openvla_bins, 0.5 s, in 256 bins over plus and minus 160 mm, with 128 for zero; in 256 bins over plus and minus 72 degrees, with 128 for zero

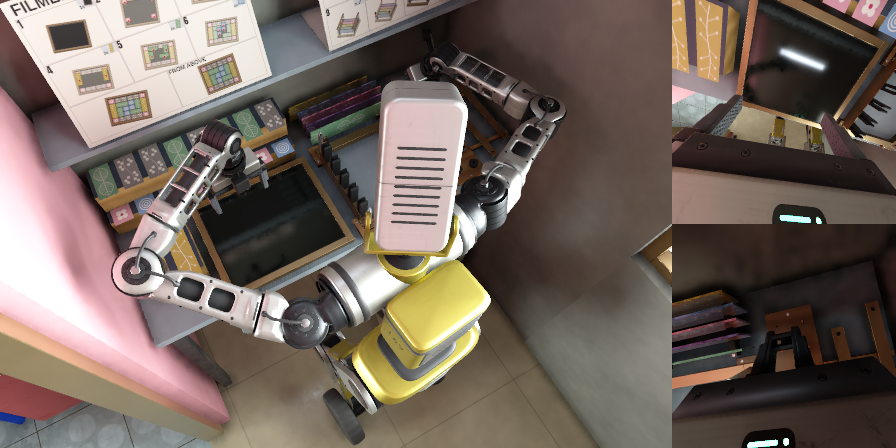R 227 -425 1489, -24 -2 97, 88 -42 21, 21. L -216 -66 1158, 1 46 89, 83 -51 25, 110. Base. Camera 2049, -1 -46 -89

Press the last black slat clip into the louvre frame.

101 188 82 128 127 127 1 128 128 128 128 128 128 255 128 128 128
